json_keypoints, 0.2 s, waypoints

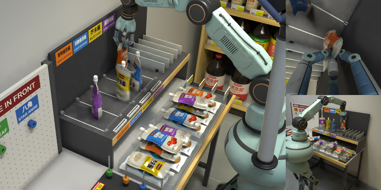R 676 -117 326, 17 -2 -99, 98 -9 17, 1, tips 0 -12 146, 5 4 145, -7 4 146. Base. Camera -100 1261 1214, 34 -72 -60, -89 -46 4
{"arm": {"points": [655.0, -115.1, 444.3, 665.2, -116.0, 324.3, 686.1, -117.8, 328.0], "thumb": [0.0, -12.1, 146.5], "index": [5.2, 3.8, 145.5], "middle": [-6.6, 3.5, 146.1]}, "base": [0.0, 0.0, 0.000]}

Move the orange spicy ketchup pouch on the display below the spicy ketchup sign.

{"arm": {"points": [655.1, -86.7, 457.2, 666.5, -87.9, 337.3, 686.4, -89.5, 341.0], "thumb": [0.0, -4.9, 143.0], "index": [-1.7, -0.8, 141.7], "middle": [0.8, -0.8, 141.6]}, "base": [-0.1, -0.1, 0.000]}
